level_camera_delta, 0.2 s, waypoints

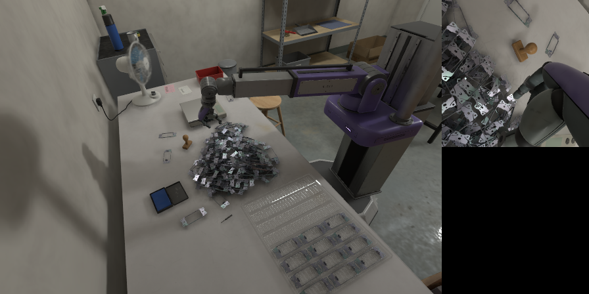R -92 668 890, 48 86 20, -88 45 17, 29, tips 15 15 122, 16 79 123, 7 37 87, -9 32 78, -18 32 70. Base. Camera 819, -6 68 73, 100 9 0

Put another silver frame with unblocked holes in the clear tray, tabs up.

R503512510507538503492t500505500i500493500m500500500r500500499l500500501 B500500500
